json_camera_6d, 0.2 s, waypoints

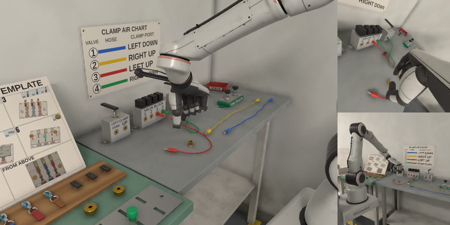R 46 39 943, 1 91 42, 36 -39 85, 12, tips 25 43 155, 25 91 156, 9 62 105, -14 57 94, -30 55 85. Base. Camera 479, 0 -93 -38
{"arm": {"position": [0.046, 0.039, 0.943], "rotation": [-0.933, -0.141, 0.330, 0.359, -0.390, 0.848], "gripper": 0.012, "thumb": [0.025, 0.043, 0.155], "index": [0.025, 0.091, 0.156], "middle": [0.009, 0.062, 0.105], "ring": [-0.014, 0.057, 0.094], "little": [-0.030, 0.055, 0.085]}, "base": [0.000, 0.000, 0.000]}

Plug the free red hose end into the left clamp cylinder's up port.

{"arm": {"position": [0.050, 0.074, 0.922], "rotation": [-0.958, -0.106, 0.267, 0.288, -0.372, 0.882], "gripper": 0.012, "thumb": [0.025, 0.043, 0.155], "index": [0.025, 0.090, 0.156], "middle": [0.009, 0.062, 0.105], "ring": [-0.014, 0.057, 0.093], "little": [-0.030, 0.056, 0.084]}, "base": [0.000, 0.000, 0.000]}
